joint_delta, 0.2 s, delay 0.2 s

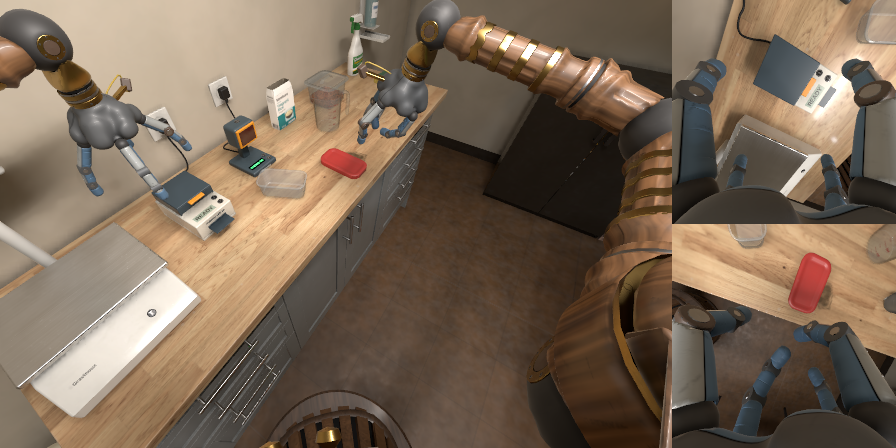R joints 56 91 -81 99 -89 82 -67, 762 -285 235, 23 19 -96, 36 -93 -9, 125, tips 0 -73 179, 33 0 179, 0 72 179, 0 0 168. L joints 57 96 -83 98 -86 89 -19, 732 336 241, 12 -3 -99, 48 -87 9, 195, tips 0 110 179, 110 0 179, 0 -110 179, -110 0 179. Torso joints 358. Camera 112 -15 686, 61 -13 -78, -20 -98 0

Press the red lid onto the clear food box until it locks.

R458429481424442387311499t500500500i500500500m500500500r508500495
